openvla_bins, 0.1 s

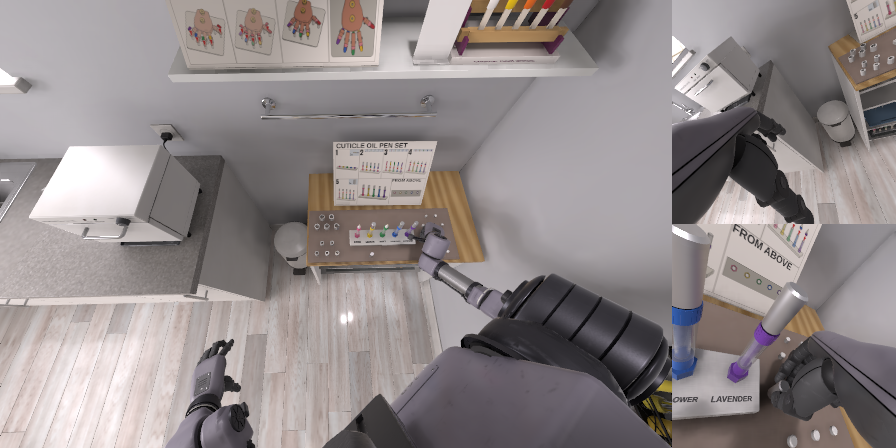R 377 58 980, 0 40 92, 47 -81 35, 10, tips 16 34 124, 22 59 125, 5 58 125, -11 40 64, -27 38 57. L -290 395 625, 0 40 92, 41 84 -36, 96, tips 15 12 123, 26 -105 124, 5 -106 125, -16 -106 122, -40 -102 103. Base. Camera 960, 0 -40 -92

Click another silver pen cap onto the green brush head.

128 127 124 128 128 128 0 127 127 128 128 128 128 128 128 128 128 128 127 128 128 128 128 128 128 128 128 128 255 128 128 128 128 128 128 128 128 128 128 128 128 128 128 128 128 128 128
